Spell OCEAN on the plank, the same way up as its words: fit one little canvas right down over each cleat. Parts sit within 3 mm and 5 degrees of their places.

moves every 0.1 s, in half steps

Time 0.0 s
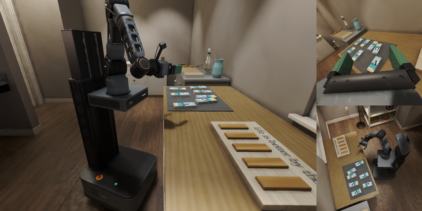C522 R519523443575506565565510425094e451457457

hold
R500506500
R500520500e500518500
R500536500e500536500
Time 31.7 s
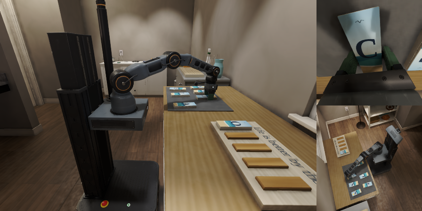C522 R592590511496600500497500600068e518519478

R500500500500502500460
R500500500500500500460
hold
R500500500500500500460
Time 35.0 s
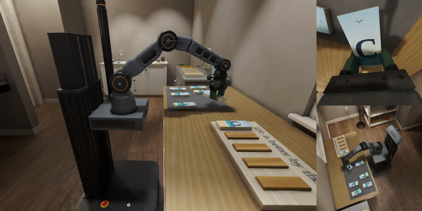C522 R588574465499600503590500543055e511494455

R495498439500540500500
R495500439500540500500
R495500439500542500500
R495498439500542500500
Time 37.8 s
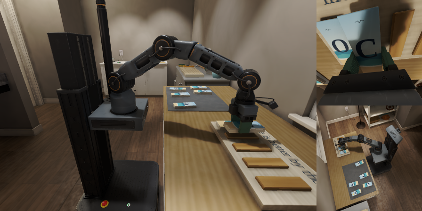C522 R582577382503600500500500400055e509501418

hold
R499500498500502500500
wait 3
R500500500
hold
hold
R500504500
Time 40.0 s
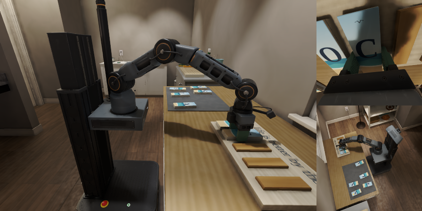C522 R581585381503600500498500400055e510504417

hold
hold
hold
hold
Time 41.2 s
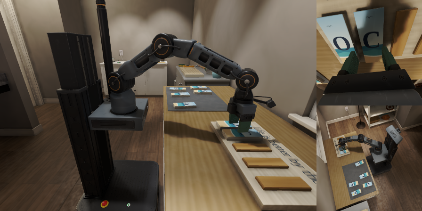C522 R581576384503600500507500400061e508500419

R490476554500466500500
R488486571500462500500
R485494581502460499500
R484498586502460499500
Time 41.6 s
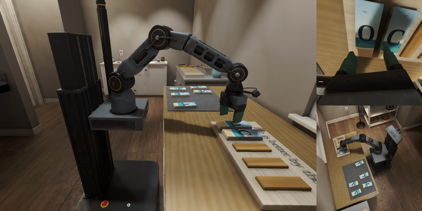C522 R578573399504600501534500406068e504491426

R484498586502460499500
R484500586500462500500
R483500585500462500500
R484500586502460499500
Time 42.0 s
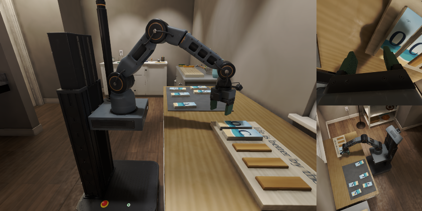C522 R574573417504600502559499419068e501485434

R484498586502460499500
R484498586502462499500
R484500586501462502500
R484500586501462502500
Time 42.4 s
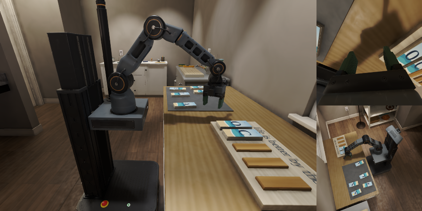C522 R571573435503600504579500439068e497481441

R483500585502462499500
R483500585502460499500
R483500585503460500500
R484500586501462502500
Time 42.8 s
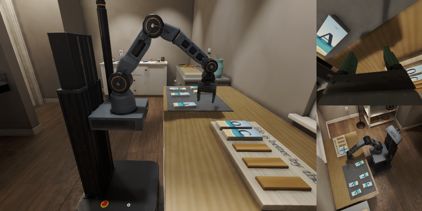C522 R567573453502600505593500464068e495479448

R484500586502462499500
R484500586502462499500
R483500585503462500500
R484498586501460502500
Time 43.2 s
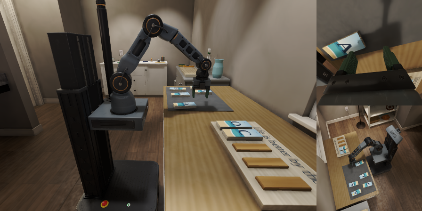C522 R563573471501600507600500491068e493478455

R484500586501460502500
R484500586503460500500
R481500586503462500500
R483500585502462499500
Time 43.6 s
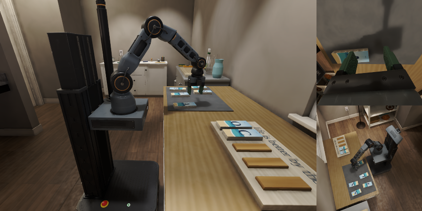C522 R559573489499600507598500520068e492478461

R484500586500462500500
R484500586501462502500
R483500585501460502500
R483500585503460500500
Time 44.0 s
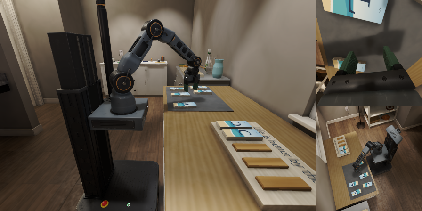C522 R555573506496600506588500547068e492481469

R483500585503462500500
R483500585503462500500
R483500585501460502500
R483502585501460502500
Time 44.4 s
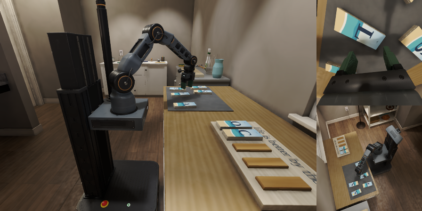C522 R552573524494600506572500570068e493484477

R483504585500462500500
R483508585502462499500
R481512586501462502500
R484516586501462502500
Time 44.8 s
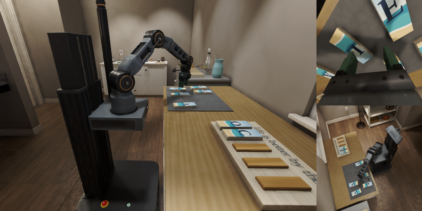C522 R548575542492600504550501587068e494491487

R483518585501460502500
R483518582501460502500
R485518573501462502500
R488518561503464500500
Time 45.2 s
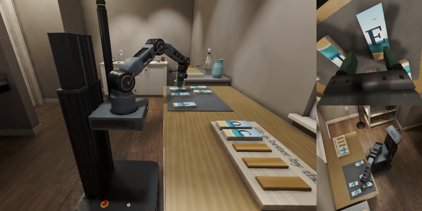C522 R544578558490599502523501597068e495502497

R490514544502470499500
R493508530500478500500
R497504517500486500500
R500502507
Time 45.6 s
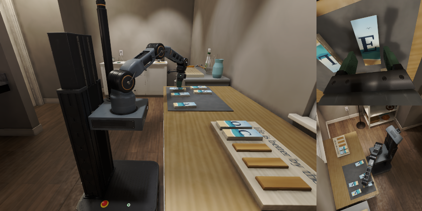C522 R543580564490599501509500600068e496508501

hold
hold
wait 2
R502506499
R502512499
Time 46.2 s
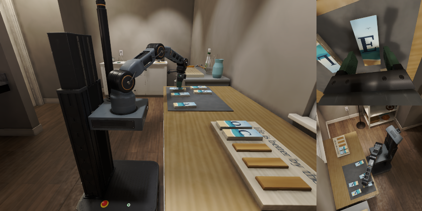C522 R543581564490599501509500600068e496508502

R503522500500502500500
R503528500
R503530500
R500530500
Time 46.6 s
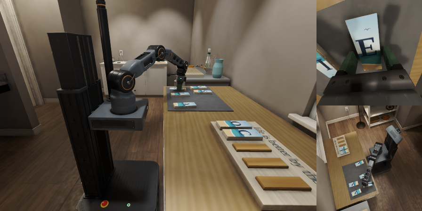C522 R544587564490599501510500599068e497511502

R500524500
R500516500
R500508500
hold
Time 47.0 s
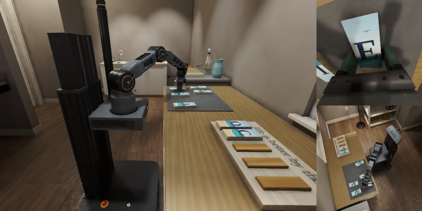C522 R544590564490599501510500599068e497512503

hold
R499500498501500502460
R499500498501500502460
R502500499500500500460
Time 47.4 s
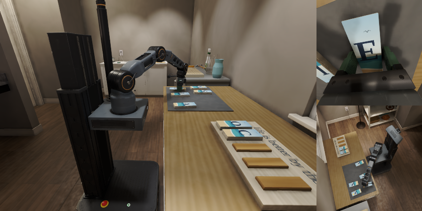C522 R544590564489599501510500599064e497512503

hold
R500500500500500500460
R500500500500500500490
R500500500500500500490
R500500500500500500490
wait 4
R500492500
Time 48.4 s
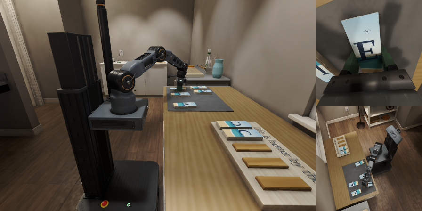C522 R544590564489599501510500599055e497512503

R500482500
R500468500
R499458498
R501452492500506500500
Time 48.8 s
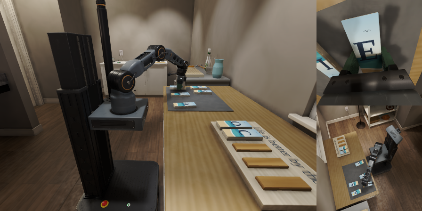C522 R544584564489599501510500599055e496510502

R503452483500512500500
R507456465500522500500
R510462450500530500500
R513474431500536500500
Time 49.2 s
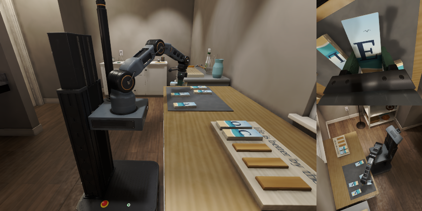C522 R545575557490599503524500597055e495501497

R514486418500538500500
R517496408498540501500
R517498405498540501500
R517500405500540500500
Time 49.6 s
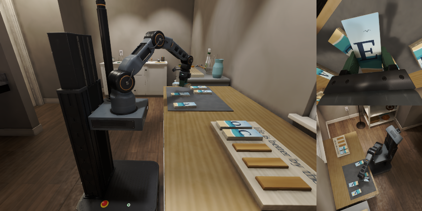C522 R549574540491599506551500586055e494491486

R517498405500538500500
R517498405498538501500
R517500405498538501500
R516500407499540498500
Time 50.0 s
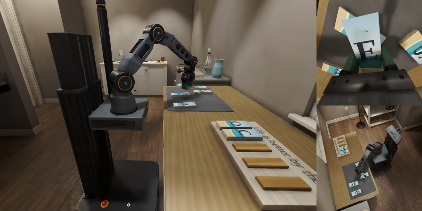C522 R552574520492599508573500569055e494484476

R517500405499540498500
R517498405500538500500
R517498405500538500500
R516500407498538501500
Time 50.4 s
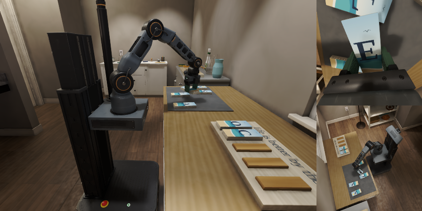C522 R556574500496599510589499546055e493480467

R517500405498540501500
R517500405498540501500
R517498405499538498500
R517500405499538498500
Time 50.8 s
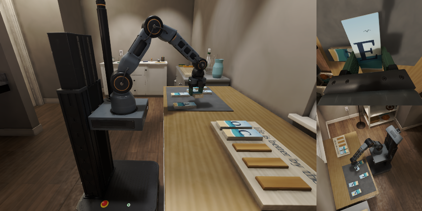C522 R560574481498599510598500519055e492478459

R517500405500538500500
R517500405500538500500
R517500405498538501500
R517500405498540501500
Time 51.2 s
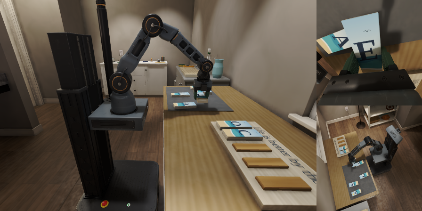C522 R564574461501599511600500491055e493478451

R517500405500540500500
R517498405499538498500
R516500404497538500500
R516500407498538501500
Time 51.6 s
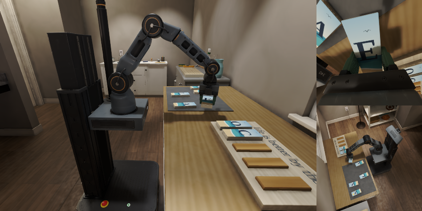C522 R568574441504599510593500463055e495479443

R517500405500540500500
R517500405499540498500
R517500405499538498500
R517500405500538500500
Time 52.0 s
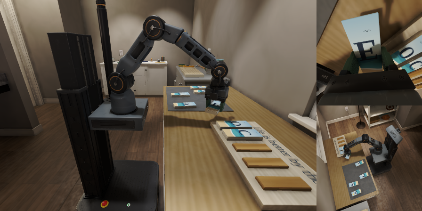C522 R572574422506599508579500438055e498482436

R516500404500540500500
R517502405498540501500
R517500405497538500500
R517502405499538498500
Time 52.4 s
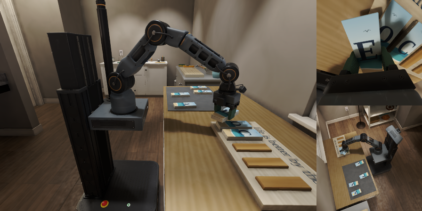C522 R576574402508600506558500419055e501488427

R516504404499538498500
R516506404500540500500
R517508405500540500500
R516508407500538500500
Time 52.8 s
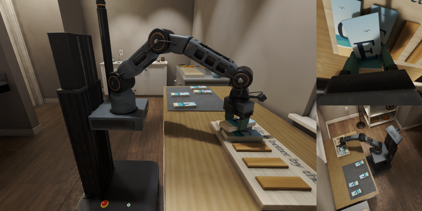C522 R579575382509600504533501406055e505496418

R515508412499538498500
R513506423497538500500
R511506437498536501500
R508506457500526500500
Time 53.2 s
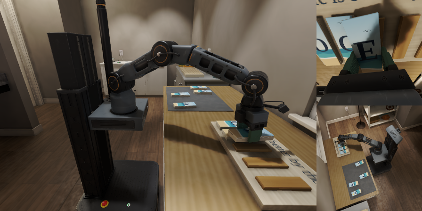C522 R582576366509600501506500400055e509508410

R504504475499516498500
R502500489499508498500
hold
hold
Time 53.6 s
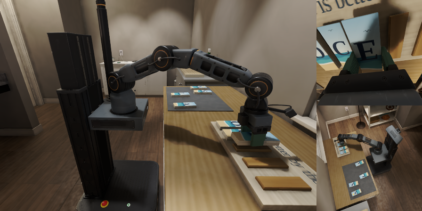C522 R583577362510599500498500400055e509511408

hold
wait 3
R501502502
R501508502
R501514502
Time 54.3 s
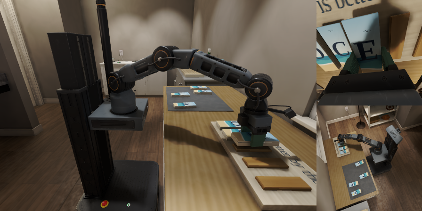C522 R583578362510599500499500400055e509511408

R500520500
R500522500
R500524500
R500522500
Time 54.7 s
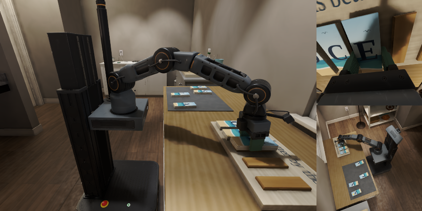C522 R583582362510599500499500400055e510512408

R500520500
R500516500
R501516502502500499500
hold
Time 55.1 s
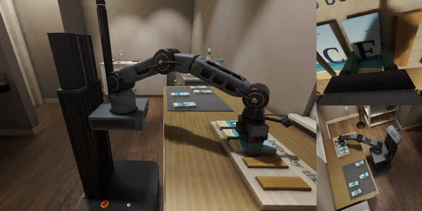C522 R583585362510599500498500400055e510514407

hold
R503502500500500500510
R503502500500500500506
hold
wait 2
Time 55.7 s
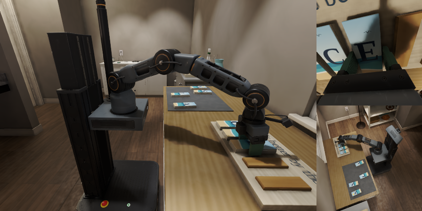C522 R583586362510599500498500400065e510514408

hold
hold
R500494500
R500486500
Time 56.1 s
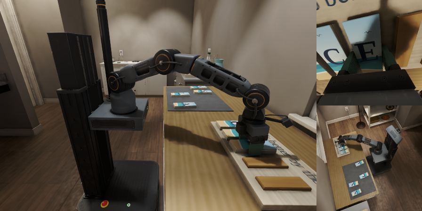C522 R583585362510599500498500400061e510514408

R500474500499500498500
R500466500499500496500
R498462507500500493500
R496462518500502490507
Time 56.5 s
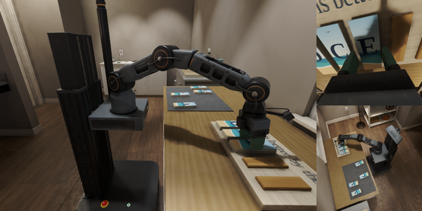C522 R583579363513599500498500400061e509509409

R491464539503502488500
R487468557507504485500
R481480576508504484500
R475490591509504486500
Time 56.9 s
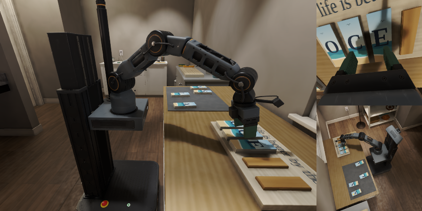C522 R580573374523597503496504400068e502495415

R472496600509504486500
R471496603508504487500
R471498603506504488500
R470498604505502486500
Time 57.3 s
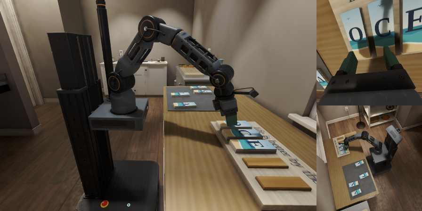C522 R574572395533594507493509401068e494482425

R471498603502502486500
R471498603501502487500
R471498603501502487500
R472498600499500488500
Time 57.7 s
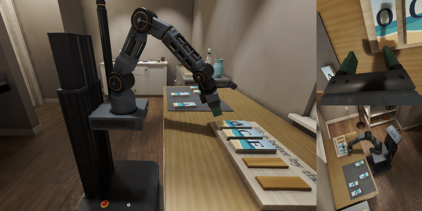C522 R568572416542590507493511401068e485474435

R472500600496498488500
R472502600496498488500
R470504601496496488500
R470506601494494489500
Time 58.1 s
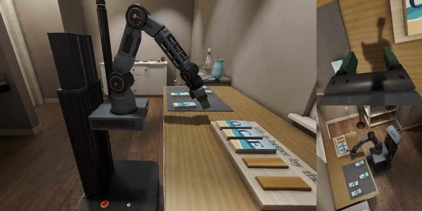C522 R561572437550586505495508400068e477470444

R471510603493492490500
R471512603494490489500
R473512602494490489500
R474512596496490488500
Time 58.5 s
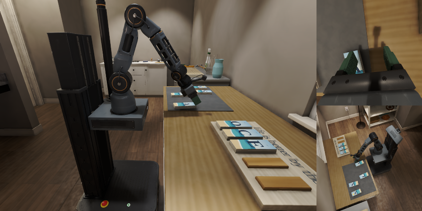C522 R555575458557582504501504400068e474469451

R477510584496490488500
R483508567496494488500
R488506548498496491500
R493506530498498494500
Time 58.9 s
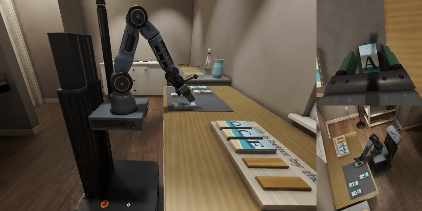C522 R551577472563578504506500400068e474469456

hold
hold
hold
hold
hold
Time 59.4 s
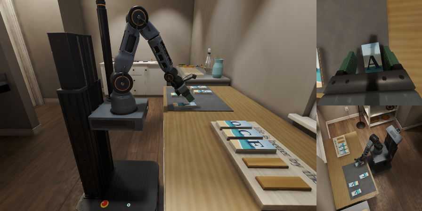C522 R550578474564577504506500400068e474469457

R502506499502498499500
R503514500
R503522498500498500500
R503528498500498500500
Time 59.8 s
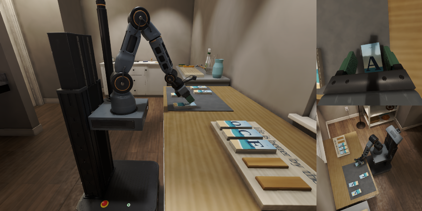C522 R551580474564576505508500400068e477470457

R503532498
R502532499
R500526500
R500516500
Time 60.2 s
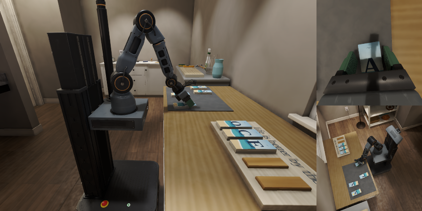C522 R551586473564577505508500400068e483473459

R500508500
hold
hold
R500500500500500500460
R500500500500500500460
